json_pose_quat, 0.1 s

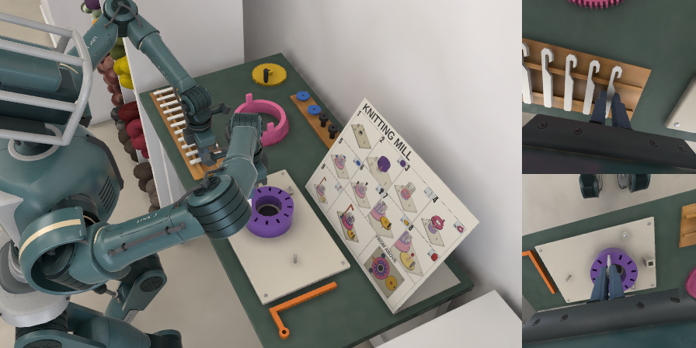R 439 -62 142, 0 -1 -100, -9 100 -1, 4. L 394 200 22, 1 0 -100, 10 -100 0, 11. Base. Camera 184 -861 1143, 23 63 -74, 94 -34 0
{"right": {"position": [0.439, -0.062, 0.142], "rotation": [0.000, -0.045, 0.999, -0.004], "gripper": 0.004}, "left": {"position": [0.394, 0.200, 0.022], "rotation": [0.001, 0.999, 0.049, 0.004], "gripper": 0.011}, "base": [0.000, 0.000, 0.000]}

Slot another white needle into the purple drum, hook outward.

{"right": {"position": [0.439, -0.062, 0.133], "gripper": 0.000}, "left": {"position": [0.394, 0.200, 0.030], "rotation": [0.001, 0.999, 0.048, 0.004], "gripper": 0.000}}
